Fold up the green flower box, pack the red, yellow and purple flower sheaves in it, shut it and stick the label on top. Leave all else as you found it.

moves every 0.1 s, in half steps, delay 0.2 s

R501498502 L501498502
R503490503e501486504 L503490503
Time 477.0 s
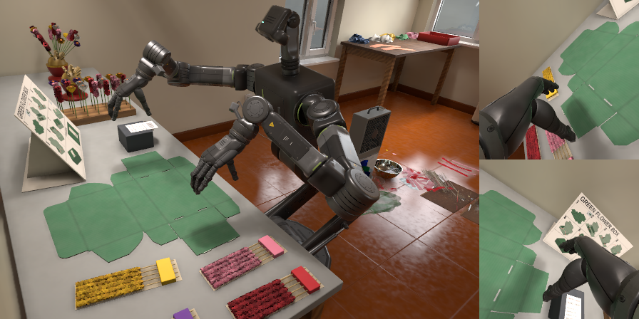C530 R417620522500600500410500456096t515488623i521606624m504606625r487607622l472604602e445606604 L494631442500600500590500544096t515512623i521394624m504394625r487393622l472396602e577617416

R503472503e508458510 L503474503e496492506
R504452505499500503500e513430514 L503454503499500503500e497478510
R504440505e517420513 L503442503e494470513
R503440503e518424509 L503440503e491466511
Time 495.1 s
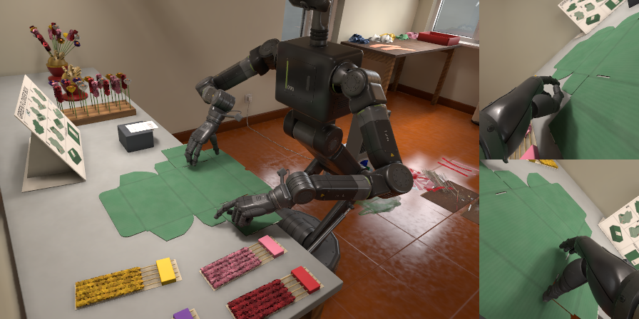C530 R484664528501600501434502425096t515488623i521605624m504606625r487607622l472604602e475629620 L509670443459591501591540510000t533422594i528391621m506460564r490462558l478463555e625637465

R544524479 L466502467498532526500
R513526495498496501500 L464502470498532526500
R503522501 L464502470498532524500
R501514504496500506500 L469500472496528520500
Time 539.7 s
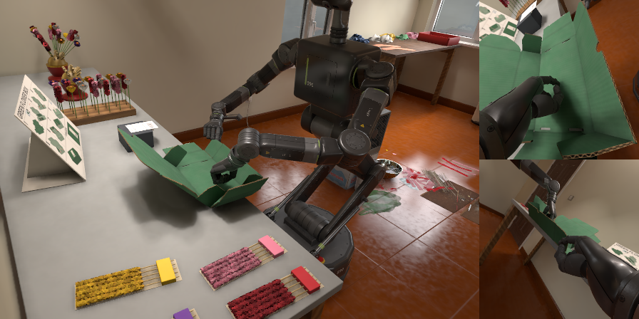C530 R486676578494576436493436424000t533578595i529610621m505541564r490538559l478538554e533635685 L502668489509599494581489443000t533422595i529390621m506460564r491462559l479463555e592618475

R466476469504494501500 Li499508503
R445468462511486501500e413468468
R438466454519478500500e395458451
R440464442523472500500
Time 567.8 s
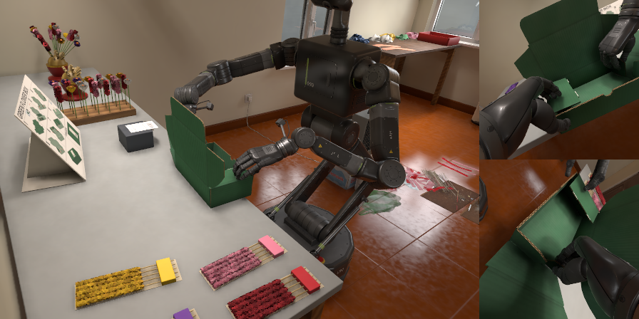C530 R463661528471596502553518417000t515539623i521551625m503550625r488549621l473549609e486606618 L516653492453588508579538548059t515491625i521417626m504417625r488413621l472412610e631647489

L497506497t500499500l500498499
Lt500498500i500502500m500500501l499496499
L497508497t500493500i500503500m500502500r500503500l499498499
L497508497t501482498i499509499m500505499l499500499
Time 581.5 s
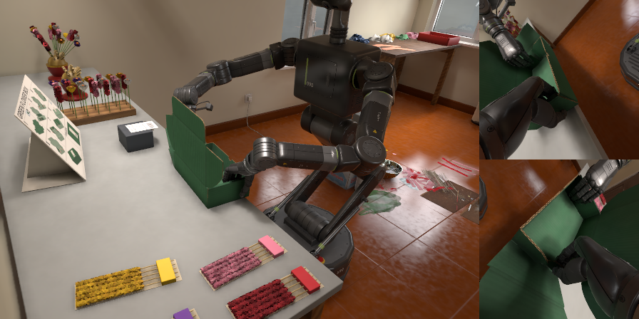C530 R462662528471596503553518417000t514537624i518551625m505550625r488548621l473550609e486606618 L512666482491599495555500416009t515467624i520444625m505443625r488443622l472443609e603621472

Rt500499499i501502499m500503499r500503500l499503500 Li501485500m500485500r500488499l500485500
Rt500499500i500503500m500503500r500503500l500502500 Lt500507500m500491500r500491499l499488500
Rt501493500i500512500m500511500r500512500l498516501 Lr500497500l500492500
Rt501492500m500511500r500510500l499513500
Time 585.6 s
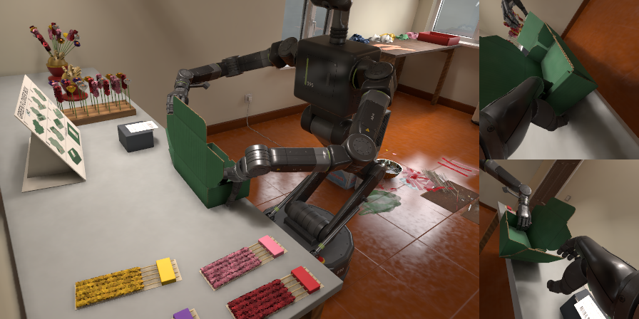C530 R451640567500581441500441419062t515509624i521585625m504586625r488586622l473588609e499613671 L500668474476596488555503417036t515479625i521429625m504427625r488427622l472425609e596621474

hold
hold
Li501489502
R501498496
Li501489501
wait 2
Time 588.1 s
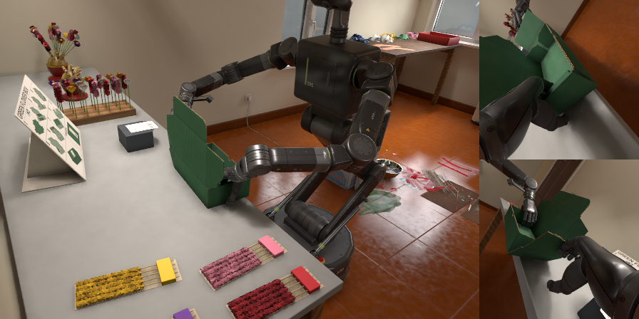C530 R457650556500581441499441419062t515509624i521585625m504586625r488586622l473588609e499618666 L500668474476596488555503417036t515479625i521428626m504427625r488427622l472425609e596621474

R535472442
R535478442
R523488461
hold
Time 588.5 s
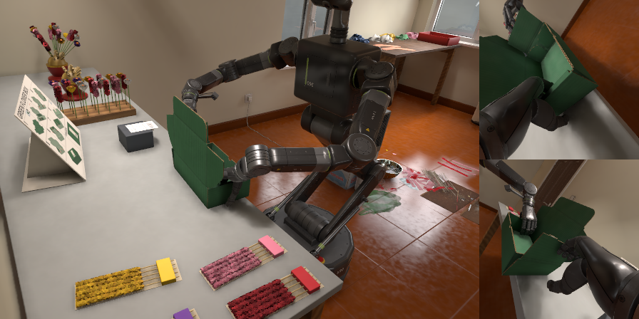C530 R463644546500581441499441419061t515509624i521585625m504586625r488586622l473588609e496616662 L500668474476596488555503417036t515479625i521428626m504427625r488427622l472425609e596621474

hold
R499500498
Li501488501
R503502484500492500500i500501500
R507506459503476501500i500501501e484514446
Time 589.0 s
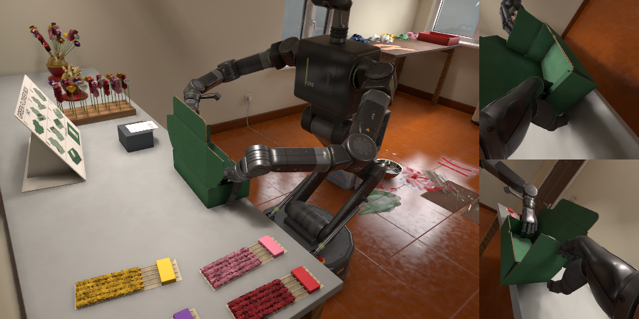C530 R464643544500581441499441419061t515509624i521585625m504586625r488586622l473588609e495616661 L500668474476596488555503417036t515479625i521428626m504427625r488427622l472425609e596621474

R510514444506462500500
R505522447509458501500 Li501488501
R501528460511460502500i501503500
R497532467511462502500 L503524501
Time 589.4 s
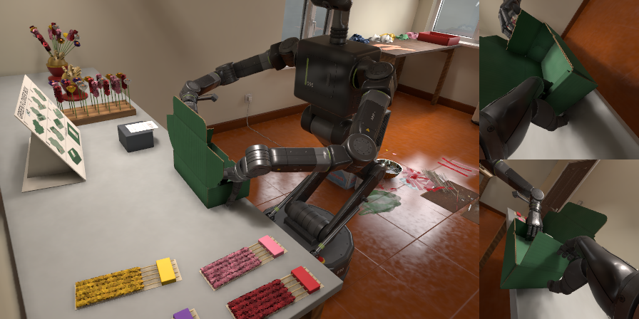C530 R466645537509582444514443419061t515509624i521584626m504586625r488586622l473588609e492619648 L500668474476596488555503417036t515479625i521428625m504427625r488427622l472425609e596621474

R497532472511466502500t500503500i500501499m500499500r500498500l500499500
R498532475510470505500t501510500i500496500m500497500
R499530479511476507500t501521498i499490500m500495500r500497500l500497500
R500528481513482508500t502533493i499482498m501490499
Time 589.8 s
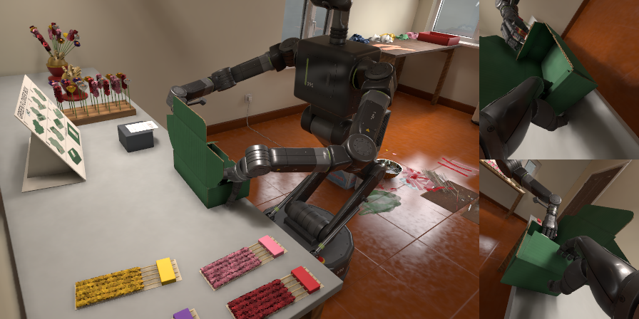C530 R466651531521586453534448422060t515510624i521585625m504585625r488585622l473587609e490619631 L500668474476596488555503417036t515479625i521428625m504427625r488427622l472425609e597621474

R501526485515490507500t500495500i500499499m500498500r500497500l499498500
R503526484515496507500t499488501l500499500
R505524484511500507500t498484502i500507501l500499500
Rt499489501i500505501m500502501
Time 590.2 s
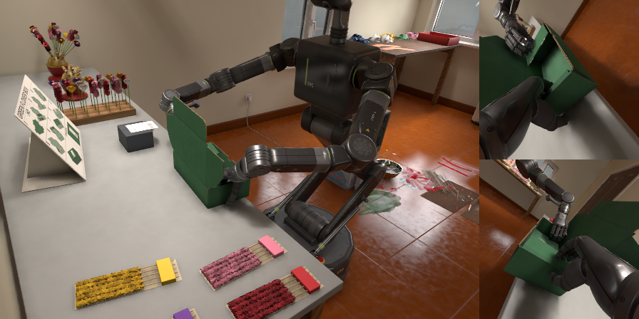C530 R466655529521590462545457422041t516521623i521576625m504578625r488582622l473584609e489616623 L500668474476596487555503417036t515479625i521428625m504427625r488427622l472425609e596621474

Rt499497500
Rt500502500i500499500
Rt500504500
Rm500499500
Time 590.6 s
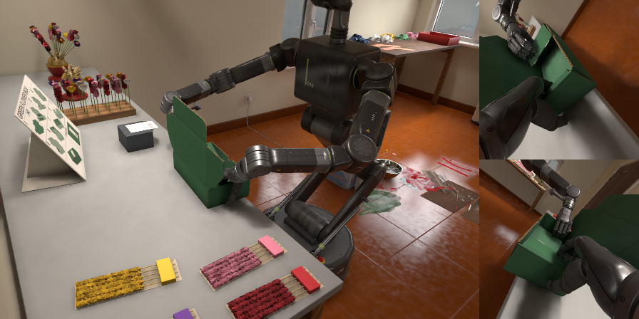C530 R467658527519592466546461420059t515509625i521583626m504582625r488581622l473583609e489616622 L500668474476596488555503417037t515479625i521427625m504427625r488427622l472425609e597621474

R500502500503500501500t500502500i500498500
R500512500506500506500t500504500m500498500r500496500l500495500 Li501489502
R501520497509500514500t501507499i500497499
R502520499508500516500t501507499i500496499m500497499r500495500l500495500e496490508
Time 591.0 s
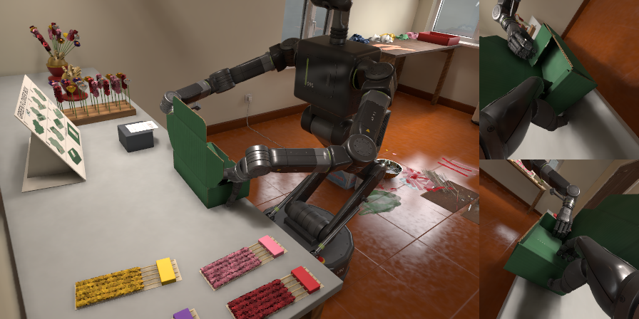C530 R467658527518593467547463420054t515513625i521582626m504582625r488581622l473582609e489616622 L500668474476596488555503417037t515479625i521427625m504427625r488427622l472425609e597621474

R502516499508500516500t500506499i500496499m500496499r500496500l500497500
R503514501506500517500i500496500m500496499r500496500l500497500 Li501489501
R503512501506502517500t500504500i500496500m500496500
R503512501506502517500t500505500i500496500r500498500l500498500
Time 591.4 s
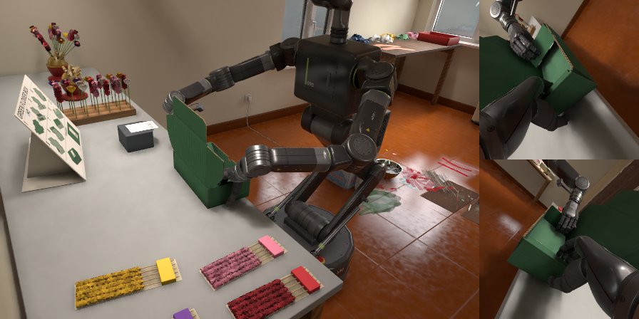C530 R466661528507596472550472418046t515517624i521578625m504578625r488575622l473577609e488614624 L500668474476596488555503417036t515479625i521428626m504427625r488427622l472425609e596621474

R501512502508502516500t500505500m500498501r500498500l500498500
R501512502508502516500i500496500m500498500r500497500l500497500
R501512502508502516500t500505499i500496500m500497500r500497500
R501510502506502517500i500496500r500497500l499497500
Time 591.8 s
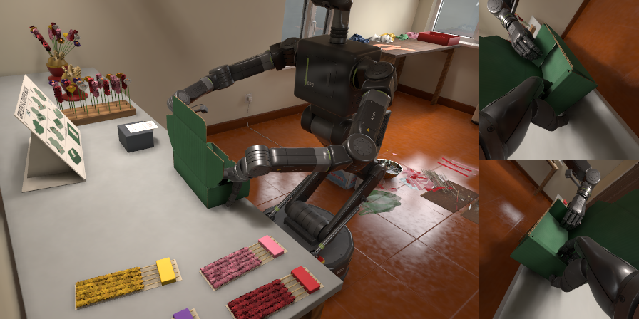C530 R466663528496597476551481416040t515521624i521575625m504575625r488572622l473574609e488613626 L500668474476596488555503417036t515479625i521428625m504427625r488427622l472425609e596621475

R501510502506502517500t501505499i500496500m500497500
R499508503505502515500t501506500i500495500m500497500r500498500l500498500
R499506503506502511500t501507500i500495500m500497500 Li502490502
R497504503504502507500t501508499i500494499m500497499r500498500l500498500
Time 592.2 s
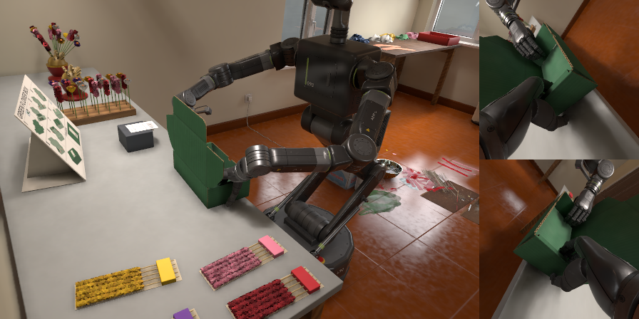C530 R466665529485597480552490415033t515524623i521572625m504572625r488569622l472571609e487612628 L500668474476596488555503417036t515479625i521427625m504427625r488427622l472425609e596621474

R497502503503502503500t501509498i500493499m500496499r500497500l500497500
R497502503503502503500t501510498i500492499m500496500r500497500l500496500
R497500503t501509498m500496500r500497500 Li501489501
R497498503503500501500t501510497i500492498m500496499r500497500l500498500
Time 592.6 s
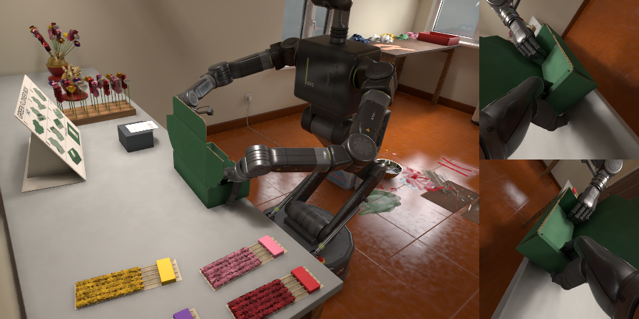C530 R465665530481597482551495414024t515530623i521568625m504568624r488567622l473568609e487611629 L500668474476596488555503417036t515479625i521428626m504427625r488427622l472425609e596621474

R495500504504500501500t501512497i500490498m500495499r500497499l500498500
R495500504505502502500t501513497i500489498m500494499r500496499
R496500506
R496500506503502503500t501515496i499488497m501493498l500498500 Li501490501
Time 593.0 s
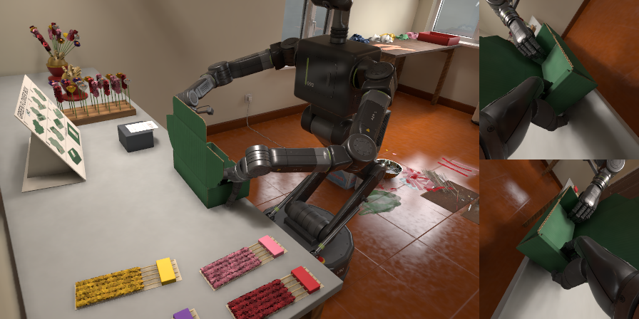C530 R465665530480597485551497414021t515531623i521567625m504567625r488565622l473566609e486610628 L500668474476596488555503417036t515479625i521427626m504427625r488427622l472425609e596621474

Rt502517494i499486496m501492497r500496499l500497500
Rt502519494
R499502503502500499500t502521493i500486496m500492498 Li501494501
hold
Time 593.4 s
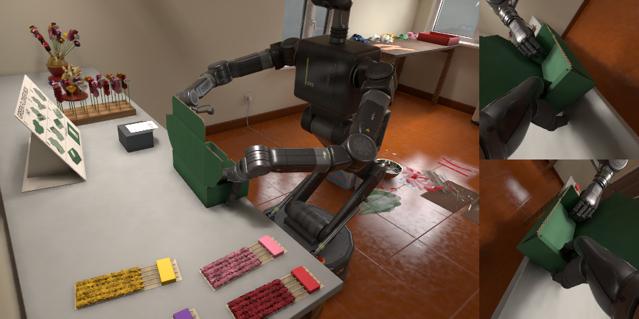C530 R465665531479597486550499414020t515531624i521566625m504565625r487564622l473563609e486610629 L500668474476596488555503417038t515479625i521424626m504427625r488427622l472425609e596621475

Rt502523492i499485496r501496499 Li502496501
R500502500t502524491i499485495m500492497 Li502497501
Rt503525490 Li502498501
Rt503526490i500484495m501492497 Li502499501
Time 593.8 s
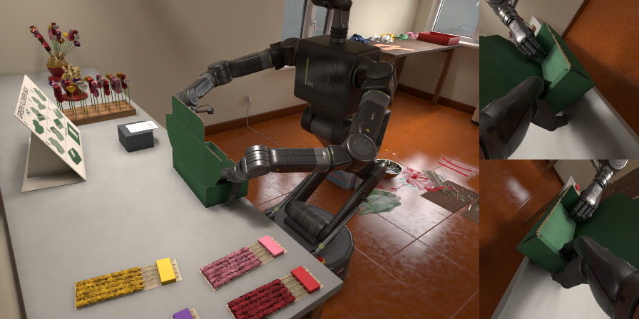C530 R465665531479597486550499414020t515530624i521565625m504565625r488563622l473562609e486610629 L500668474476596488555503417038t515479625i520424626m504427625r488427622l472425609e596621475

Rt503527490m501491497r500496499 Li502499500
Rt503528489i499484495 Li502500500
R500502500t503529488i499483494m500491496
Li502501501
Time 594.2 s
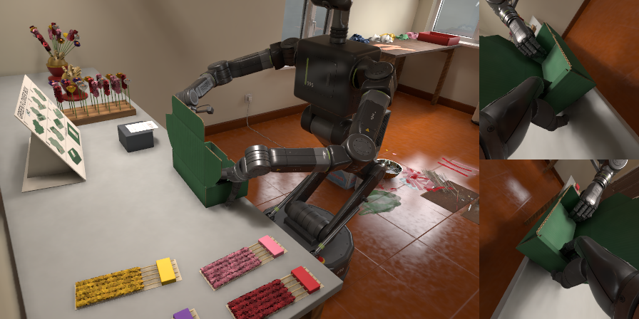C530 R464665531479597486550499414019t515531624i521565625m504564625r488563622l473562609e486610629 L499668474476596488555503417038t515479625i521424625m504427625r488427622l472425609e596621475

Rt503530487i499483494m500491496r500495498 Li502501501
Rt503531486i499482494m501490496l500498500 Li502502501
Rt504531486m501490497
Rt504531486i500484494l500498500
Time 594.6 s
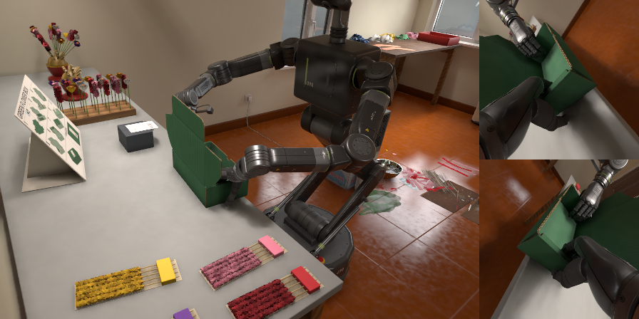C530 R464665532479597487550499414011t515535623i520560624m504561623r487560621l473562609e486610629 L499668475476596488555503417037t515479625i521426626m504427625r488427622l472425609e596621475

Rt503526488i500488495m500493498l500498500 Li502500501
Rt502519492i500491497m500495498r500499500
Rt502514495i499495498m500496499
R506502494t501510496i499496499m500497499
R506506494t501508498i500498500m500498500 Li502499500
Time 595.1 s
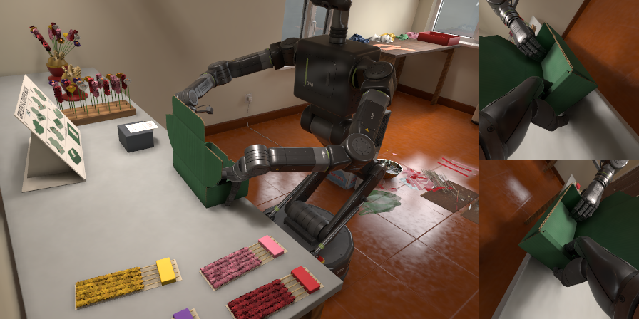C530 R464665532479597487550499413004t515538622i521557624m505558623r487559620l473559609e486610629 L499668475476596488555503417036t515479625i521428626m504427625r488427622l472425609e596621475

R504510494500500500500t501507498i500499500m500499500
R504514494t501506499r500501501
R504516494t501505499i500500499
R504514494i500501500
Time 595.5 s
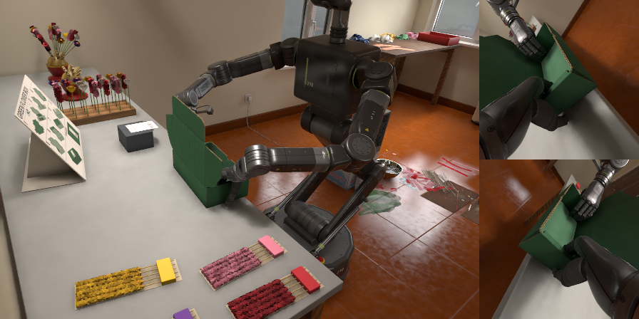C530 R464666532479597487550499413006t515536623i521557624m504558623r487559621l473559609e486610629 L499668474476596488556503417037t515479625i521427625m504427625r488427622l472425609e596621475

R504512494t502507498i500499500m500498499l500498500 Li502500501
R505510496m500499500r500499500
R505508496 Li502501501
Rt502506498
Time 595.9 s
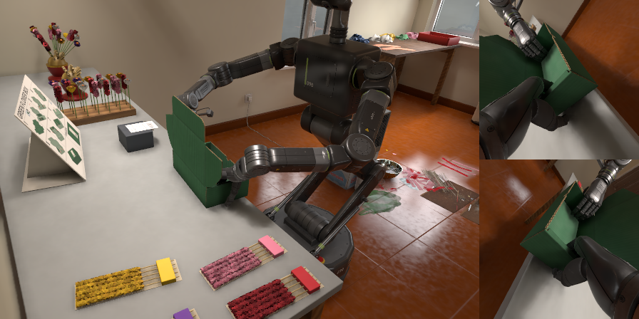C530 R464668532478597487550499413007t514535623i521557624m504557623r487559621l473558609e487611628 L499668474476596488556503417037t515479625i521427625m504427625r488427622l472425609e596621475

hold
Rr500499500
Rt502507499
hold
Rt502510498i500498500r500499500
R502502499t504523491i500492497m500496498r500497499 L506512498
R501496504t506537481i499484493m500492496r501495498 L502500499
R501492502t506538479i499483492m500491496 L501490502i501501501
R501488502500502500500t506538478i499481491m500490495r501495498l500497499 L503482503497502497500t500497500i500504500m500501501r500503500l500502500
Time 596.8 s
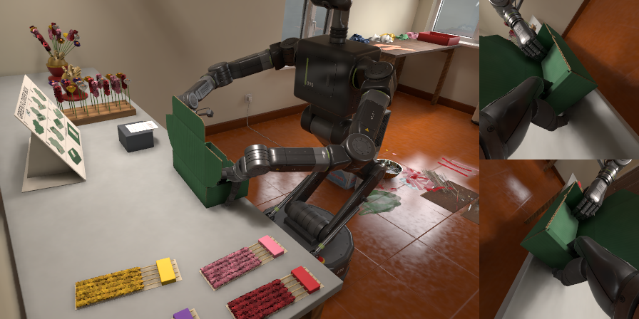C530 R464668532479597487550499413004t515537623i520556624m504557623r487557621l473558609e487611629 L499668474477596487556502417037t515479625i522427626m504427625r488427622l472425609e596621475

Rt507537479m501489495 L505480502497508499500t500496499i499504499m499500500l500503500
R503490501i500479490 L503486501497514499500t501486497i498508498m500503500
Rt502537479r500497499 L501494502497512499500t500499500i499500500m500503500
L501498502
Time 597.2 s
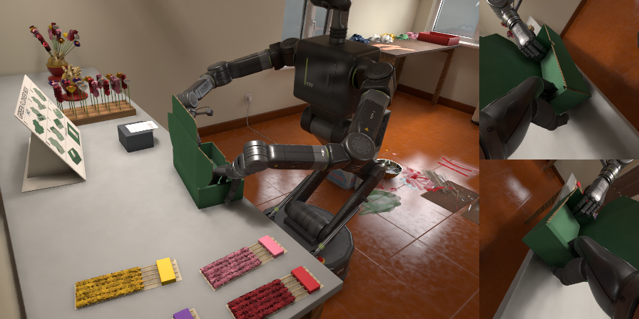C530 R464667532479597487549499413003t519538623i525556624m505556623r488555620l473555609e486611629 L499665474478597487552500414028t515473624i521432625m504428625r488429622l472427609e595619474

Lt499506501
Lt500500501i500502500m500502500r500503500l500502500
Lt500497499i500503499m500501499l500503500
Lt501486497i500509498m500503499l500503500
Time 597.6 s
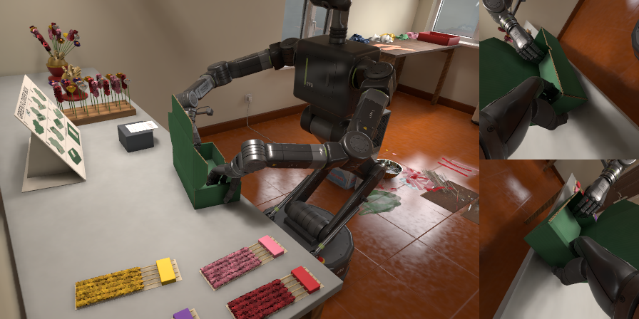C530 R464667532479597487549499413003t517539623i521557624m505556623r488555621l473555609e486610629 L499665475478597487549499413029t515475624i521431626m504431625r488430622l472428609e594619474

Rt502535480i499478489 Lt500499500i500501500m500502500r500501500
Lt500503501i500500501m500501501r500503500l500502500
Li500500501m500503501r500504500l500503500
Lt501491498i500504499m500501500l500503500
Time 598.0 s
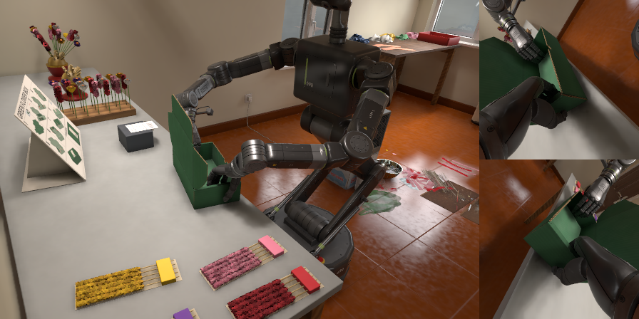C530 R464667532479597487549499413003t517539623i520557624m505556623r488555621l473555609e486610629 L499665474478597487549499413022t515471624i521435625m504433625r488433622l473431609e594619474

Lt502476492i499512496m500505498
Lt499500500i500502500m500504500r500502500l500503500
Lt500496499i500500501m500502500r500505500l500505500
Lt501485495i500505499m500503499
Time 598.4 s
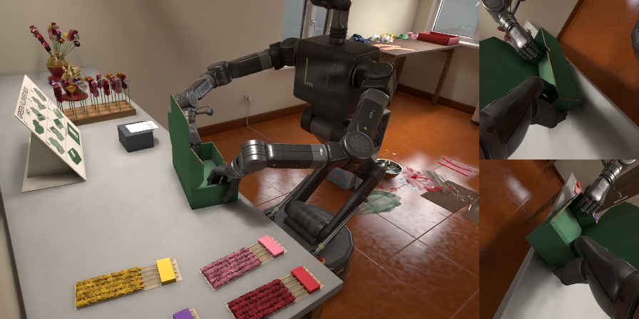C530 R463667532479597487549500413003t516539623i519557624m505556623r488555620l473555609e486610630 L499665474478597486550499413010t516465623i520443623m504438624r488437622l473434609e594619474

Rt502535480i500477488 Lt504466484i499515493m500507496
Lt505462480i499518492m500509496
Lt505466482m500508497r500507497l500501500
R506496498 Lt505466482i500516493r501508497l500503499
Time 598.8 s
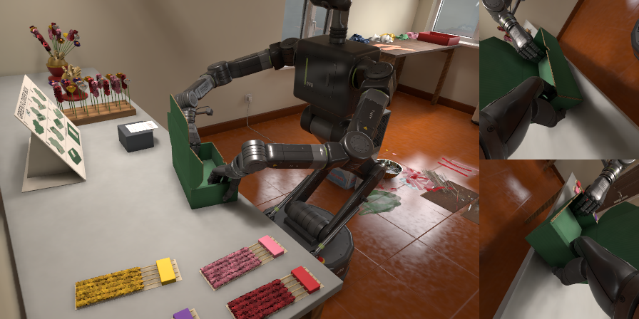C530 R463667532478597487549500413003t517538623i522557624m505555623r488555620l473555609e486610630 L500665474478597486550499413005t515463622i520445623m504442623r488440622l473438610e594619474

R506496500500496500500t500536480i497478489 L499498504500504500500t506465480i500517492r501508497l500504499
R506496500501492502500 L499498504499506498500t506464479
R506496500503488501500 L498496505497508499500
R504496499503484501500 L498496505497508499500i503517492
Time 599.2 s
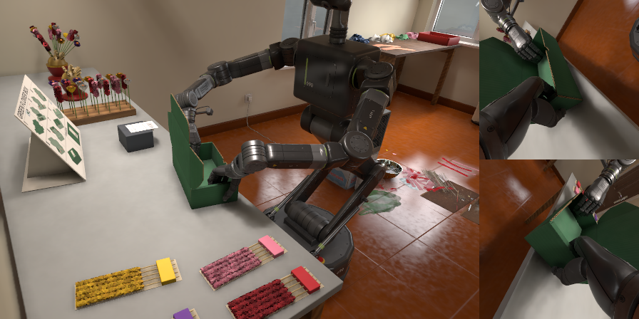C530 R463667533478597487551500414003t517538623i522557624m505555623r488554620l473555609e486610630 L500666474478597487547498412004t514463622i517445623m504443623r488441622l472440609e593618475

R504496499503484501500 L499494504498506501500
R506496498503484503500
R506492498i498476488m500492496r500498500e496490489 L499490503
R506488498501494502500 L499486503
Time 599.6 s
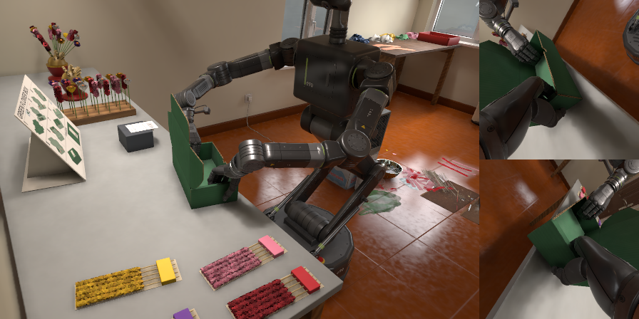C530 R463667533479597487558502419002t518538623i521557624m505554623r488553620l473555609e486610627 L500665474478597486543497410004t515463622i518445623m504443623r488442621l472441609e592618475

R504488499 L498486505
Rt498535480r500498500
hold
hold
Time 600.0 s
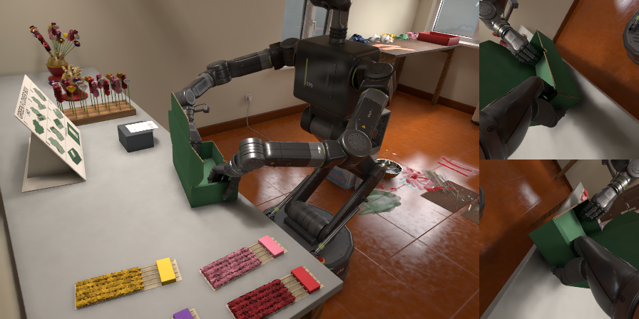C530 R463665533478597487560503420002t518538623i522557625m505554623r488551620l473555609e486609627 L500664474478597486543497410004t515463622i519445623m504443623r488442621l472442609e592617474

Rr500498499 B502500501
B511500503
B524500506
Rt497535481 B536500510
L493502498502500499500 B546501513
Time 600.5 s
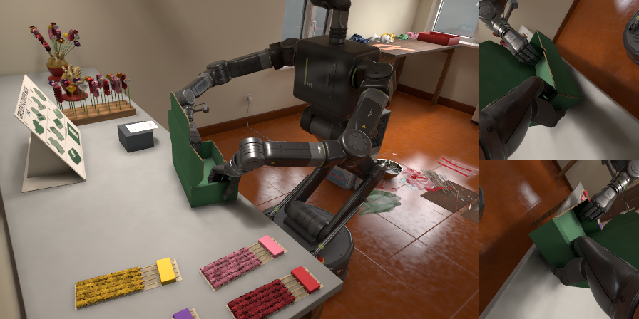C530 R462664531478597487560503420002t518538623i522557625m505554623r488550620l473555609e482609623 L499663472478596486544497410004t515463622i519445623m504443623r488442621l472442609e589617472

B552501514
B554501515
B551501514
R507494502500498500500 B544501512
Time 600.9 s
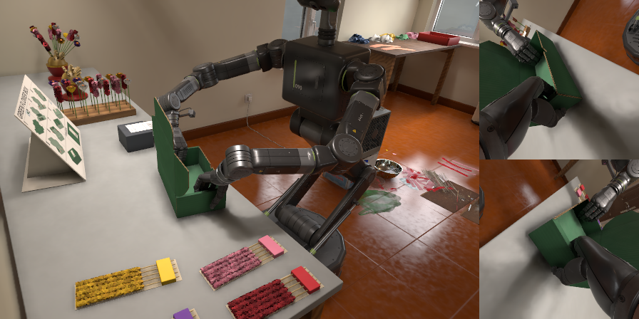C530 R448665513479597486563503423002t518538623i522557625m505554623r488550620l473555609e464609606 L487664456479597485547497412004t515463622i519445623m504443623r488442621l472442609e577617459

Rt496535481i498475487m500494497r501497499 B536500510
L503492508 B524500507
hold
R508496504
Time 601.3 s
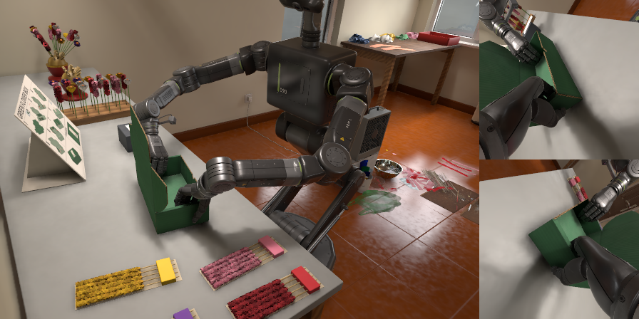C530 R437665497480597486566503425003t517538623i521557624m505554623r488550620l473555609e451608593 L477664442479597485550497413004t515463622i519445623m504443623r488442621l472442609e570617449

Lt504464480i501518491r500505498l500501500
hold
hold
Li496515493
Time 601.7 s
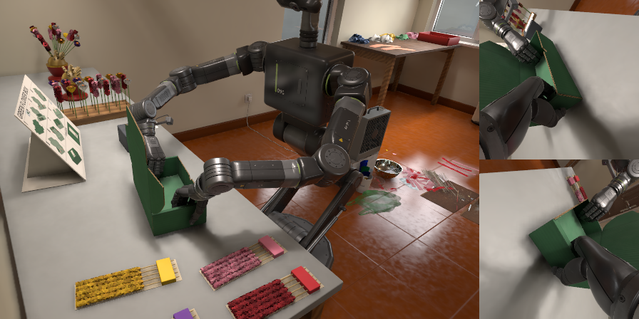C530 R437665498479597485566503425003t517538623i520557624m505554623r488550620l473555609e451609593 L478663442479597484550497413004t516463622i522445623m504443623r488442621l472442609e570617449

hold
hold
Li500518491
hold
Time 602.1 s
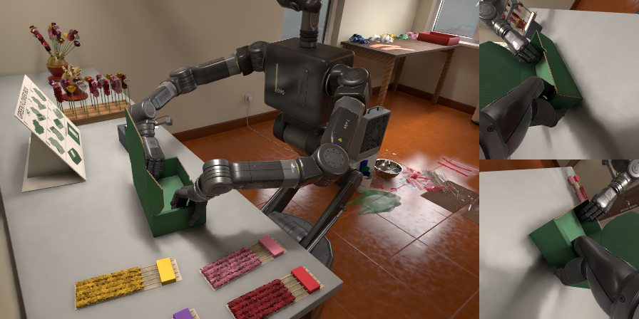C530 R436665497480597486566503425003t517538623i520557624m505554623r488550620l473555609e451609593 L477664441479597485550497414004t515462622i519444623m504443623r487442621l472442609e569617449

hold
R504498499 L496502506i496516492
R504498499498498501500t498527487i499480490m500496498r500498499 L496508508t501472487i496513494m500505498r501504499
R504500501t498510496i500493497m500499499r500499500 L497508510t500490496i500504498m500502499r500501500
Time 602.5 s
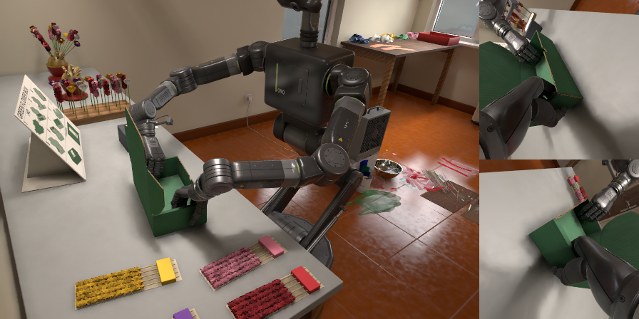C530 R436665497479597486566503425003t517538623i520557624m505554623r488550620l473555609e451609593 L477664441479597485550497414004t517463622i524445623m504443623r487442621l472442609e569617449

R506502500t499500500i499501500m500501500r500501500l500501500 L496504508t501501500i504500500m500499500r500499500l500499500
Rt497500500m500503501r500502500l500502500 L498500505t501501500i502498500m500498500r500498500l500498500
Rt498500499i499503500r500503500l500503500 Lt500501499i501497500m500497500r500497500l500497500
Rt499500499i499503500m500503500r500504500l500503500 Lt500500499i502497500m500497500r500497500l500497500
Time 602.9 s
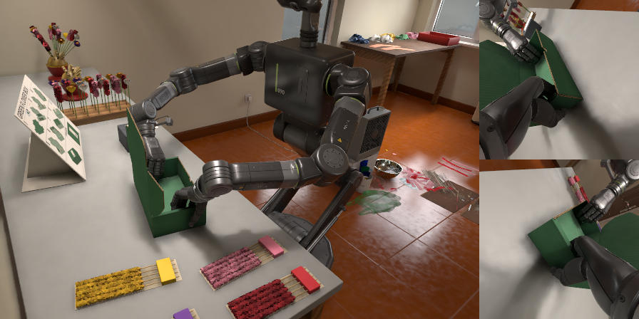C530 R437666497479597485567503426006t518535624i521557624m504554623r488550620l473555608e451609593 L476666442479597485550497414007t516466623i523445623m504443623r487442621l472442609e569618450

Rt499496499i499506500m500506500r500508501l500507500 Lt500505500i501494501m500494501r500493500l500492500
Rt498493500i500508501m500509501r500513501l500509501 Lt499506501i499493502m500494502r500493500l500491500
Rt498493500i500506501m500509502l500510501 Lt499507502i498493502m500495502
Rt498496501r499508501 Lt499503501i497495501m500497501
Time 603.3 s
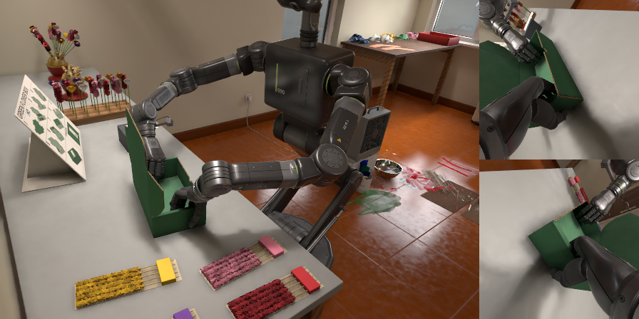C530 R437666497479597485567502426015t517531624i520562624m504559623r488557620l473561609e451609593 L476666442479597485550497414016t516470623i525439624m504438623r487436621l472435609e568618450

R501498502500502500500i500502500m500504501r499505501l500505500 L503498501501498502500t499502500i498496500m500496500r500497500l500497500
R501496502497508499500t500498500i500503500m500504500r499506500l500505500 L503496501503492501500t500502500i498496500m500496500r500496500l500497500
R503494501497514499500t500499500i501502500m500502500r500503500l500502500 L503494501503486503500t500502500r500498500
R508488506t500497500i500503500m500503500r500503500l500503500 L508486506t500503500i500497500m500497500r500497500l500497500
